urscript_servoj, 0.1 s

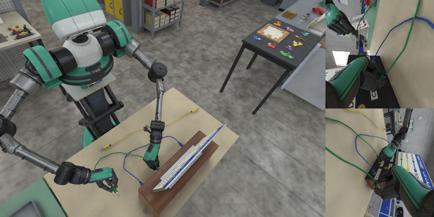R joints 62 64 -66 89 111 -41 -99, 589 -270 144, 64 0 -77, -1 100 0, 2, tips 15 34 124, 16 58 126, 6 45 65, -10 43 58, -22 41 53. L joints 69 17 -84 65 73 -27 -56, 633 -47 57, 61 -1 -79, -2 100 -2, 3, tips 15 -33 125, 16 -56 126, 7 -45 65, -10 -42 58, -22 -41 52. Torso joints 307. Base. Camera 843 -329 991, -38 49 -78, 71 70 9
servoj([1.0900, 1.1212, -1.1578, 1.5483, 1.9349, -0.7219, -1.7239]) # right
rq_move(249) # right
set_thumb([0.015, 0.034, 0.124]) # right
set_index([0.016, 0.058, 0.126]) # right
set_middle([0.006, 0.045, 0.065]) # right
set_ring([-0.010, 0.043, 0.058]) # right
set_little([-0.022, 0.041, 0.053]) # right
servoj([1.2082, 0.3044, -1.4657, 1.1373, 1.2761, -0.4788, -0.9689]) # left
rq_move(247) # left
set_thumb([0.015, -0.033, 0.125]) # left
set_index([0.016, -0.056, 0.126]) # left
set_middle([0.007, -0.045, 0.065]) # left
set_ring([-0.010, -0.042, 0.058]) # left
set_little([-0.022, -0.041, 0.052]) # left
set_torso([0.307])
set_base([0.000, 0.000, 0.0000])

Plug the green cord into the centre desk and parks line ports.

servoj([1.0902, 1.1205, -1.1578, 1.5472, 1.9351, -0.7225, -1.7242]) # right
rq_move(255) # right
set_thumb([0.014, 0.041, 0.122]) # right
set_index([0.016, 0.050, 0.123]) # right
set_middle([0.006, 0.045, 0.064]) # right
set_little([-0.021, 0.041, 0.053]) # right
servoj([1.2083, 0.3022, -1.4646, 1.1331, 1.2786, -0.4782, -0.9740]) # left
rq_move(255) # left
set_thumb([0.016, -0.042, 0.123]) # left
set_index([0.017, -0.047, 0.123]) # left
set_middle([0.007, -0.045, 0.064]) # left
set_little([-0.021, -0.041, 0.052]) # left
set_base([0.000, 0.000, 0.0001])
